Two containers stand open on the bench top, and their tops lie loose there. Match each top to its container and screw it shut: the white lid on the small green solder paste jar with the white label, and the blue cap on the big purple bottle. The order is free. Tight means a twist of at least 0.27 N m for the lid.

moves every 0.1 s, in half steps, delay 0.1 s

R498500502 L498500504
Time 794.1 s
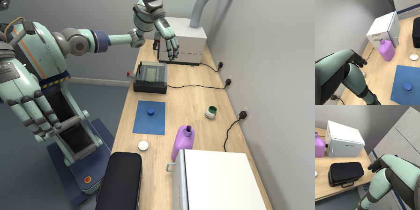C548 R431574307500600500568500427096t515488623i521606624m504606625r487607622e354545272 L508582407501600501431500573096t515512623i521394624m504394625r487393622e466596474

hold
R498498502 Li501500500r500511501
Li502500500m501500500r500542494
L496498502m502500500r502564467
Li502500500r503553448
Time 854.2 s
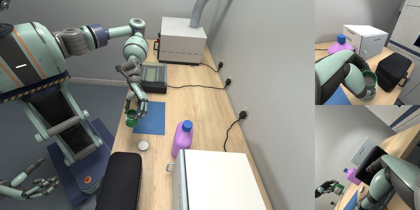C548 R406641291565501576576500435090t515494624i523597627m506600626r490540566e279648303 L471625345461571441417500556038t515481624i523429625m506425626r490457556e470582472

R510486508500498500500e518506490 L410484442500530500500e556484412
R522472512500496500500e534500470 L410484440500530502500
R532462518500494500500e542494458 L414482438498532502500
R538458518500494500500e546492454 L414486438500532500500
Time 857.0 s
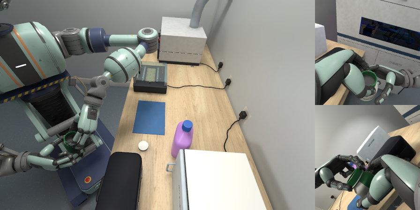C548 R427628312560510579579506439078t515501624i524594626m506593626r490540566e297645288 L430619313438571466453500588038t515481624i523429625m506426626r490457556e487575422

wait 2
Rt500504500i500498500m500497500
Rt500505500i500497500m500495500
Rt500505500i500497500
Rt500505500i500497500m500495500
Rt500505500i500497500m500495500
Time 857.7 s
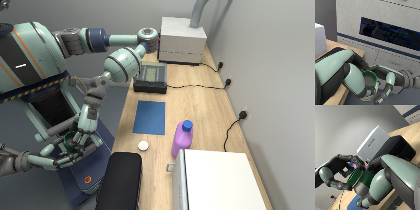C548 R427628312560510579579506439068t515506624i524590626m506588626r490540566e297645288 L430619313438571466453500588038t515481624i523429625m506426626r490457556e487575422

Rt500505500i500497500m500495500
Rt500505500i500497500m500495500
Rt500504500i500496500m500495500
Rt500499500m500495500
Ri500496500m500500499
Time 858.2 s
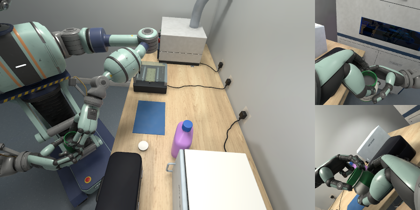C548 R427628312560510579579506439059t515509624i524584626m506582626r490540566e297645288 L430619313438571466453500588038t515481624i523429625m506426626r490457556e487575422

Ri500496500
Ri500496500
Ri500496500
Rt500509500m500496500
Rt501527496i499488498m500488498r500500497
Rt503543489i498480496m500480495
Rt504546486i498476495m499478494r500500497
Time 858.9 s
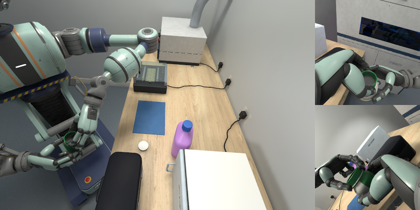C548 R427628312560510579579506439054t515512624i523581625m506581625r490540564e297645288 L430619313438571466453500588038t515481624i523429625m506426626r490457556e487575422

Rt504547485i498474494m499476493r500500497
Rr500500497
hold
Rr500500497
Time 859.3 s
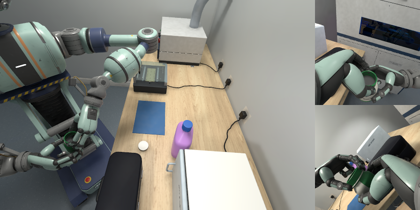C548 R427628312560510579579506439053t515512625i523580625m506580625r490540561e297645287 L430619313437571467453500588038t514481624i523429625m506425626r490457556e487574422

L496498502t502476494i499512497m500513496
L498498502t501500500i500501500m500501500
Rt505547484r500501498 L498496504t500501500i500499500m500499500
hold
L498496504t501499500i500499500m500499500
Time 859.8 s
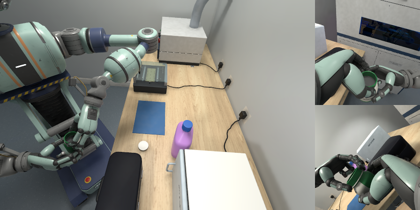C548 R427628312560510579579506439053t514512624i523580625m506581625r490541557e297645288 L430619313437570466453500588043t514484624i523427626m506425626r490457556e487574423

R498494504m500476493r500501499 L500496504t501500500i500499500m500498500
L506492508502500498500t501504500i500495500m500495500r500500501
L514484514504498494500t501507500i500491500m500492500r500502505
Rr500501499 L524474526504494490500t500509499i500487499m500490499r500501505
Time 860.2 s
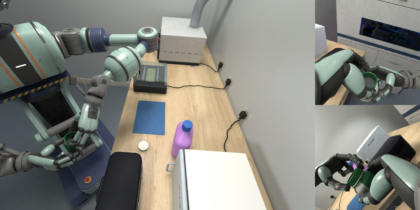C548 R427628312560510579579506439053t513512624i523580625m506581625r490542557e297645288 L432617314439572467452500588050t515487624i523423626m506420626r490458557e487572425

L534468538508490486500t500508500i500489500m500490500r500501505
L548472552510486482500t500508500i500490500m500490500r500501506
L558482562514484480500t500508500i500492500m500490500e488478554
L564500568516484478500i500495500m500494500r500501504e486486554
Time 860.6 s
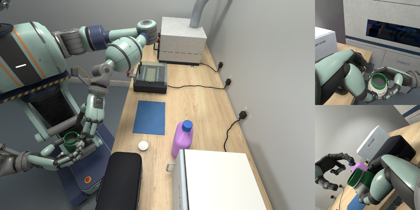C548 R427628312560510579579506439053t513512624i523580625m506581625r490543556e297645288 L441612322449579466446501584071t515495624i523410626m506409626r490459563e485567436

L566516568516484478500t500503500m500498500
Rt508547484 L568532562516482478500m500502500
L568546554518482478500
L568554540518482478500
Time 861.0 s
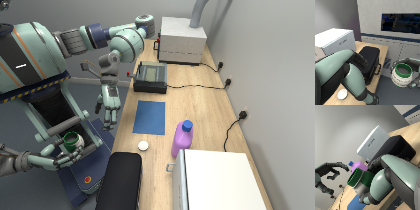C548 R427628312560510579579506439053t514512624i523580625m506581625r490543556e297645288 L456617335465589471435500576079t515500624i523406625m506406626r490460566e482569448

L570562528518482480500
L568568516520482480500
L566570504520482480500e518500444
L564572492520482482500e522498426
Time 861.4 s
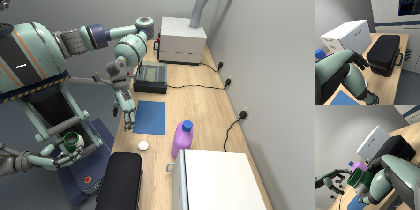C548 R427628312560510579579506439053t515512624i523580625m506580625r490543556e297645288 L473633340484597482425500566078t515500624i523407625m506407626r490460566e483572446

L562572484520482484500e522502414
L556570480520484484500
L548566476518486486500
L536558478514488488500
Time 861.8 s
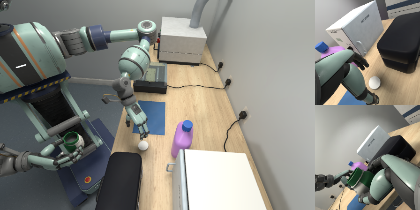C548 R427628312560510579579506439053t515512624i523580625m506580625r490543556e297645288 L486648337496600495418499557078t515500624i523407625m506407626r490460566e486573431

L524552484510492492500
L510536492506494496500
L502516498502498498500
hold
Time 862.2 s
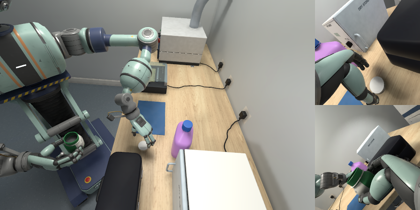C548 R427628312560510579579506439053t515512624i523580625m506580625r490543556e297645288 L490656334500600501415499553078t515500624i523407625m506407626r490460566e487576423

L498498502
hold
L498506502t500496500i500503500m500503500
L498520502t500494500i500505500m500505500e502506478
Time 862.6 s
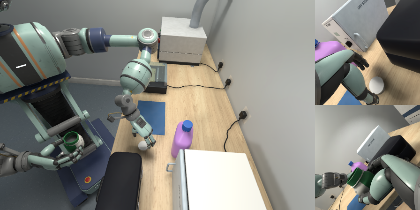C548 R427628312560510579579506439053t515512624i523580625m506580625r490543556e297645288 L490657334500600500416500554075t515498624i523408625m506408626r490460566e487576423

Rt508547484i498475495 L500534502t500495500
L500540502498498500500t500495500i500502500m500502499
L498540504t501487500i500506500m500506499r500500498
L498530502t500500501i500501500m500501500r500500501
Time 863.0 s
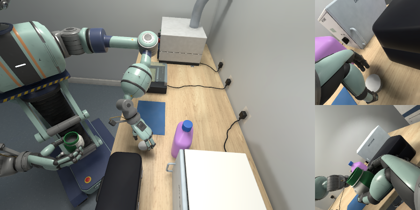C548 R427628312560510579579506439053t517512625i523580625m506580625r490543556e297644288 L491665334500600500415500553060t515489624i523414625m506414625r490460565e487580421

L500524502t500503500r500500501
L498520502r500500501
L498512502
hold
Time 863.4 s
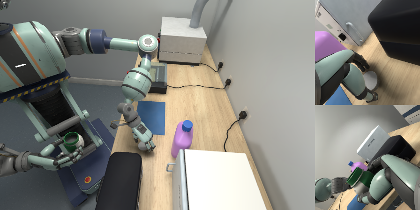C548 R427628312560510579579506439053t517512625i523580625m506580625r490543556e297644288 L491669334500600500415500553067t515494624i523412625m506413625r490460566e487582420

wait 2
Rt504547484
hold
L500500502
hold
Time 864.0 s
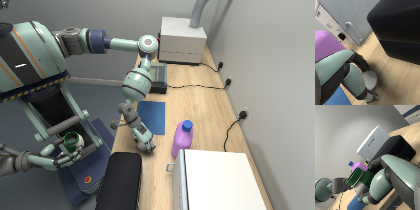C548 R427628312560510579579506439053t516512625i523580625m506580625r490543556e297644288 L491669334500600500415500553067t515494624i523412625m506413625r490460566e487582420

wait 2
Lt500496500i500503500m500504500
Lt500492500i500507500m500507500
Lt500489500i500510500m500510500
Lt500489500i500511500m500511500
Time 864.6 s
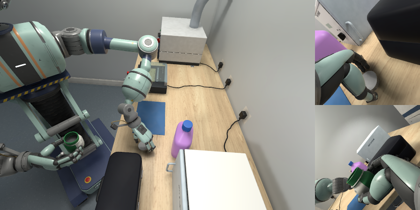C548 R427628312560510579579506439053t516512625i523580625m506580625r490543556e297644288 L491669334500600500415500553054t515488624i523418625m506419625r490460566e487582420

Lt500489500i500511500m500511500
Lt500502500i500511500m501500500
Lt500492499i500503499m500504498
Lt502472494i499509498m500511496r500500497
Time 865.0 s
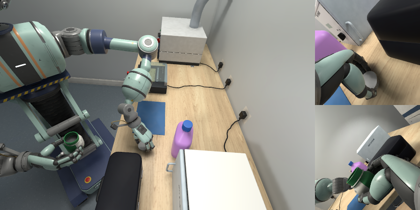C548 R427628312560510579579506439053t516512625i523580625m506580625r490543556e297644288 L491669334500600500415500553048t515488625i524426626m506423626r490460566e487582420

Lt504455485i498516495m499519493
Lt505454483i498520494m499522492r500500497
Lt505454482i497524493m499525491r500500497
Lm500526491r500500497
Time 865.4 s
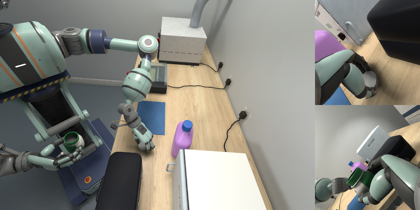C548 R427628312560510579579506439053t516512625i523580625m506580625r490543556e297644288 L491669334500600500415500553043t516483624i524426625m505423625r490460563e487582420

hold
Lt502461487i498520495m501522493r500500497
Lt501467490i498517496m500519494
L498490504r500499497
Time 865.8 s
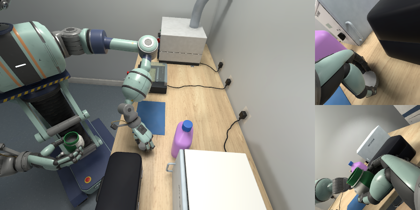C548 R427628312560510579579506439053t516512625i523580625m506580625r490543556e297644288 L491669334500600500415500553043t516483624i524426625m506423625r490460559e487582420

L496476504500496500500
L488462506500490500500e502484486
L478452508500484500500r500499499e500478482
R498496504500500498500 L468442512500478500500e500476480
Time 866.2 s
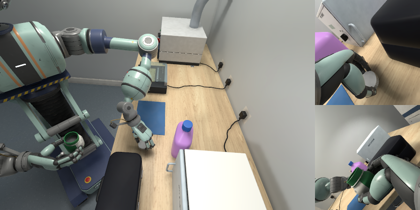C548 R427628312560510579579506439053t516512625i523580625m506580625r490543556e297644288 L490664335500600499413500549044t516483624i524426625m505423625r490459557e487579420

R500496504500500496500 L456436514500472500500e498480470
R500498504500500494500 L446432514502468500500t501464489i498518496m501520494r500499499e498474460
R500496504500500494500 L438430514502464500500t502460487i498520495m501522493
R500494502500500494500 L432426508502464500500t503456484i498522494m500524492
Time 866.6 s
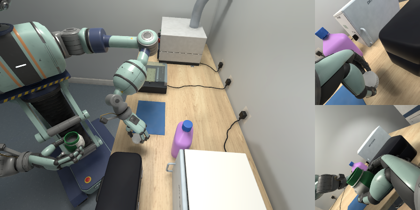C548 R427628312560507579579504439053t515512625i523580625m506580625r490543556e297645288 L479649337500600499404500526044t515483624i524426625m506423625r490457556e487573416

R500496504500500494500 L428430506502464500500t504454482i497523494m499526491
R500496504500500494500 L426430500502462500500
R500496504500500494500 L424432496502462500500e480464414
R500496504500500494500 L424434490502464502500e468438410
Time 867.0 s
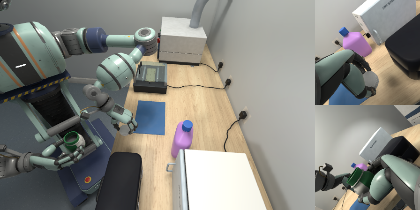C548 R428628312561505579580500439053t515512625i523580625m506580625r490543556e297645287 L465635337500600499400500500043t515483624i524426625m506424625r490457556e484567402

R500496504500500494500 L424436484502464502500e454412410
L424436478502462500500e438400408
R498496506500500498500 L424438474502462500500e426402416
L426440470502464500500e416406424
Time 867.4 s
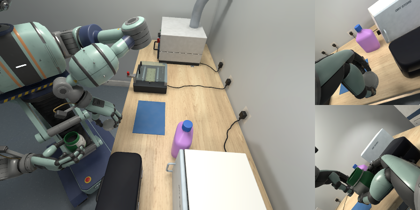C548 R428628312561503579579498439053t515512625i523580625m506580625r490543556e297644287 L450622333501600500404500473043t515483624i524426625m506424625r490457556e472546385

L428442464502464500500e408416430
L430446458502464500500e418448434
L432452450500464502500e424470436
R498496504 L440462448500466502500e428482440
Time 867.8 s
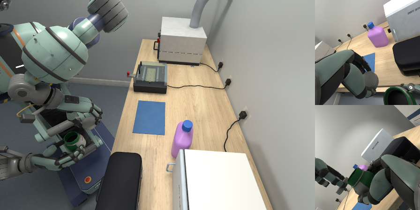C548 R428628312561503579580498439053t515512625i523580625m506580625r490543556e297645287 L438611325501600500412501452043t515483624i524426625m505424625r490457556e453531372

L448472448500470502500e444504442
L458490456500478500500e468530444
L472510468500486500500
L484516482t504457484i497521494m500524492
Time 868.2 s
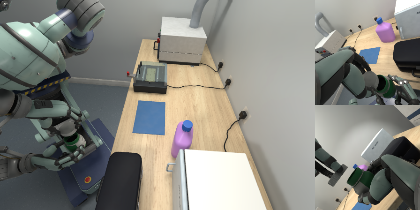C548 R428628312561503579579498439053t515512625i523580625m506580625r490543556e297644287 L428608313500600500424500435043t515483624i524426625m506424625r490457556e444532363

Lt503464489i497517496m501520494r500499499
L496500502t503466490i497516496m501519494
Li498516496
hold
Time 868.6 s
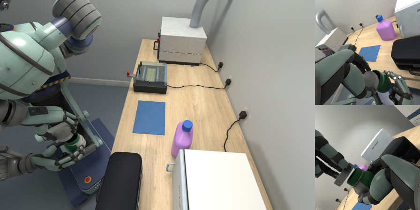C548 R428628312561503579580498439053t515512625i523580625m506580625r490543556e297644287 L427609312500600500424500435044t515483624i523426625m507423625r490456555e443533361

Rt504547484i499475495m499476492
hold
R498492506
hold
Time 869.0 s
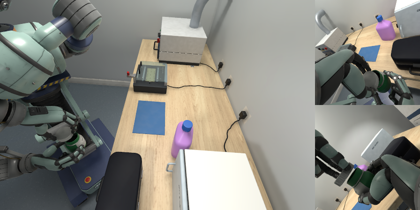C548 R428628312561503579579498439053t513512624i524580625m506580625r490543556e297644287 L427609312500600500424500435044t515483624i524426625m507423625r490456555e443533361

hold
hold
Rt508548484i498476495 L508498498508498492500e504530480
L516500496514498486500e500546466
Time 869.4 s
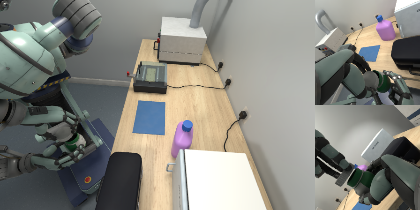C548 R428627312561503579579498439053t513512624i524580625m506580625r490543556e297645287 L428609312502600501425503434044t515483624i524426625m507423625r490456555e443534361

L510506494518498482500t504464489i497518496m499520494r500500501e496554460
L500510496514500482500t504466490i497516496m499519494e490552458
L494510500508500488500t504464489i497518496m499520494
L496508504t503466490i498517496m500519494
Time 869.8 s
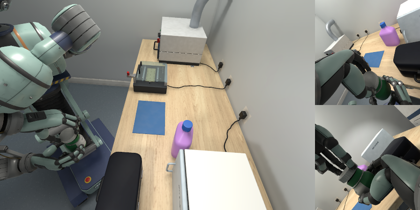C548 R428627312561503579579498439053t514512624i524580625m506580625r490543556e297644287 L430611311513599511426517435044t516483624i523426625m506424625r490456556e441541354

hold
Rt508548484 L502500508
L504500510496500504500
L504500510490500508500
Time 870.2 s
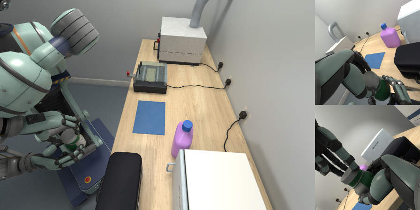C548 R428627312561503579580498439053t514512624i524580625m506580625r490543556e297644287 L430611312513598512426518435044t516483624i524426625m507424625r490456556e443541355

L502500510486502512500e526498520
L502500508484502514500e520486524
L500504506488500514500e514488518
R498494504 L500504502494500512500
